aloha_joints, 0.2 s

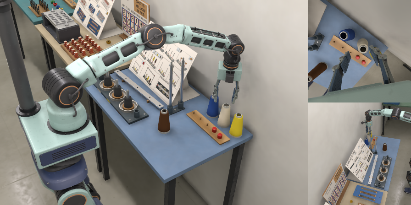R joints -7 71 -32 43 37 70 -71, 724 -32 155, 4 7 -100, 81 -59 -1, 64. Torso joints 438. Base. Camera -187 -1024 1151, 38 69 -62, 87 -49 0
[-0.122, 1.247, -0.567, 0.759, 0.649, 1.229, -1.246, 0.47, 0.438, 0.000, 0.000, 0.000]

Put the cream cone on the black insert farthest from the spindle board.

[-0.095, 1.277, -0.563, 0.689, 0.651, 1.246, -1.237, 0.47, 0.438, 0.000, 0.000, 0.000]
